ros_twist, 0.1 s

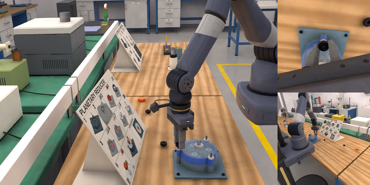R 434 265 88, -1 0 -100, 34 -94 0, 25. Base. Camera 526 1256 655, 4 -93 -36, -100 -3 -3

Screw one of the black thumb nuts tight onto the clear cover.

twist: {linear: {x: -0.003, y: 0.004, z: -0.001}, angular: {x: 0.00, y: 0.01, z: -1.97}}
gripper: {position: 0.014}
cmd_vel: {linear: {x: 0.000, y: 0.000}, angular: {z: 0.00}}
